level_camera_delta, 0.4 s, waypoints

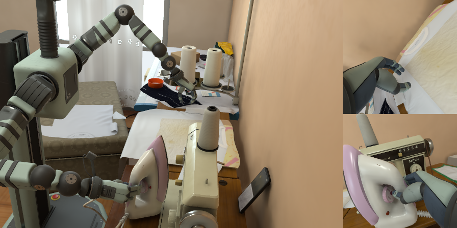R -64 692 851, 60 42 68, 78 -11 -62, 0, tips 13 33 102, 19 48 104, 7 42 103, -8 37 46. L 115 694 1502, 0 100 0, -100 0 10, 30, tips 13 -18 104, 20 -60 106, 5 -61 105, -9 -34 56. Camera 811, 3 45 89, 100 -6 0

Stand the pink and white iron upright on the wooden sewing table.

R490510488517500487500t502526486i498490496m498492495r500500500 L500500500500500500501t500500500i500500500m500500500r500500500
